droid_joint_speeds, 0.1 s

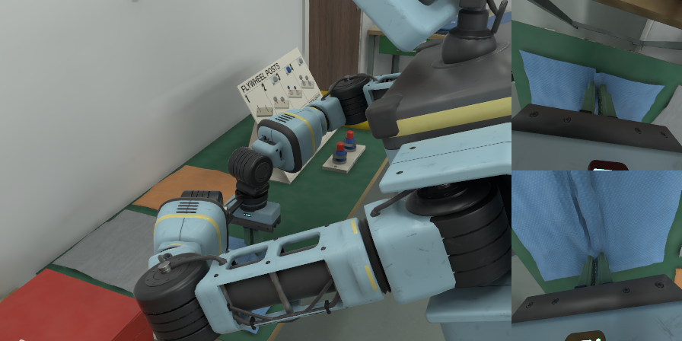R joints 92 25 -95 92 72 -79 -21, 479 -98 13, 1 -1 -100, 100 0 1, 7. L joints 89 23 -89 90 -111 82 -23, 485 87 14, 1 0 -100, 100 -1 1, 7. Torso joints 455. Base. Camera 15 775 721, 41 -79 -46, -90 -44 -4

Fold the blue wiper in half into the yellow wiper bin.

[0.00, 0.00, 0.00, 0.00, 0.00, 0.00, 0.00, 0.96, 0.00, 0.00, 0.00, 0.00, 0.00, 0.00, 0.00, 0.96, 0.000, 0.000, 0.000, 0.00]
